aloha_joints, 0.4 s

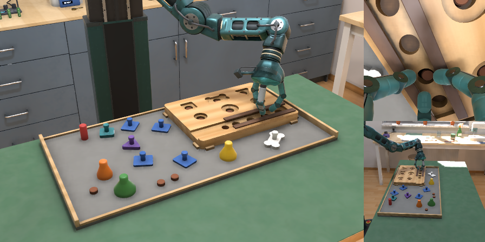R joints -49 43 52 -40 -97 -89, 476 340 64, 0 0 -100, -68 73 0, 26, tips 0 -21 152, 19 11 152, -18 10 152. Torso joints 716. Base. Camera 1495 -284 699, -82 28 -50, 33 94 -2
[-0.847, 0.755, 0.907, -0.705, -1.701, -1.553, 0.18, 0.000, -0.021, 0.152, 0.019, 0.011, 0.152, -0.018, 0.010, 0.152, 0.716, 0.000, 0.000, 0.000]

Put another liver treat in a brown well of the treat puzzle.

[-0.715, 0.663, 1.135, -0.710, -1.715, -1.744, 0.19, 0.000, -0.022, 0.153, 0.019, 0.011, 0.152, -0.020, 0.011, 0.153, 0.716, 0.000, 0.000, 0.000]
